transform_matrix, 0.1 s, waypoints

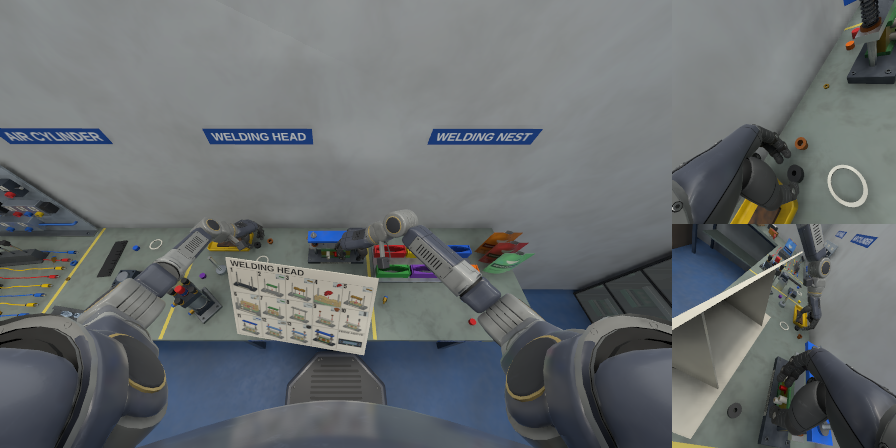R 450 -49 152, 1 0 -100, 22 98 0, 34, tips 15 23 124, 24 71 125, 6 72 125, -10 40 66, -21 39 60. L 574 326 45, 0 0 -100, -86 50 0, 34, tips 15 -22 125, 23 -72 126, 6 -71 125, -10 -40 67, -22 -39 60. Base. Head 0 54. Camera 107 1 821, 58 0 -81, 0 -100 0
right matrix: -0.977 0.215 0.007 0.450 0.215 0.977 0.000 -0.049 -0.007 0.001 -1.000 0.152; gripper: 0.034; thumb: 0.015 0.023 0.124; index: 0.024 0.071 0.125; middle: 0.006 0.072 0.125; ring: -0.010 0.040 0.066; little: -0.021 0.039 0.060
left matrix: -0.503 -0.864 -0.001 0.574 -0.864 0.503 -0.001 0.326 0.002 0.000 -1.000 0.045; gripper: 0.034; thumb: 0.015 -0.022 0.125; index: 0.023 -0.072 0.126; middle: 0.006 -0.071 0.125; ring: -0.010 -0.040 0.067; little: -0.022 -0.039 0.060
base: 0.000 0.000 0.000
head: 0.000 0.950

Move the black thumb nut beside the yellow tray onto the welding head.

right matrix: -0.997 -0.079 -0.003 0.432 -0.079 0.997 0.001 -0.060 0.002 0.001 -1.000 0.138; thumb: 0.015 0.022 0.124; index: 0.023 0.071 0.125; middle: 0.007 0.072 0.125; ring: -0.011 0.040 0.066; little: -0.021 0.039 0.059
left matrix: -0.493 -0.870 0.003 0.574 -0.870 0.493 0.002 0.326 -0.003 -0.002 -1.000 0.045; gripper: 0.033; thumb: 0.015 -0.023 0.125; ring: -0.010 -0.040 0.066; little: -0.022 -0.039 0.059
head: 0.000 0.940
